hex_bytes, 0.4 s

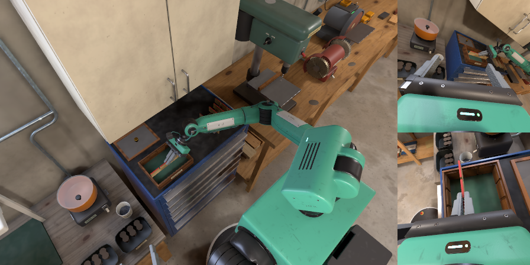R -158 1053 546, -55 68 -49, -67 0 74, 4. L -205 887 106, -33 27 90, 83 -37 42, 110. Base. Camera 1134, -1 83 56, 100 1 0

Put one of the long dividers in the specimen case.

7B180484A807837804FFF800800800800800800000800800800
